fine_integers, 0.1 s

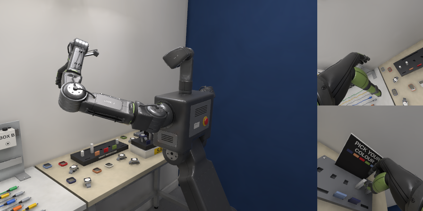R 578 -503 106, 31 -1 -95, 95 -7 31, 13, tips 15 27 124, 16 67 125, 6 43 74, -10 41 66, -21 39 59. L 498 288 462, 0 0 -100, -100 0 0, 96, tips 15 12 123, 21 -106 124, 4 -106 125, -13 -107 122, -28 -104 102. Base. Camera -532 947 657, 58 -78 -23, -80 -60 3
57838,-50311,10560,21175,19785,3224,1255,1530,2741,12392,1555,6687,12547,620,4306,7408,-1006,4058,6619,-2124,3887,5947,49808,28836,46222,22194,-22182,-15,9600,1507,1200,12308,2109,-10564,12424,398,-10617,12530,-1253,-10692,12153,-2813,-10437,10222,0,0,0

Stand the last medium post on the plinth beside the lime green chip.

57831,-50316,10335,21009,19990,3164,1240,1519,2752,12392,1601,6685,12479,610,4317,7431,-1014,4056,6559,-2091,3889,5945,49827,28816,46220,22186,-22173,3,9600,1507,1200,12308,2109,-10564,12424,398,-10617,12531,-1253,-10691,12153,-2813,-10437,10222,4,-14,-2
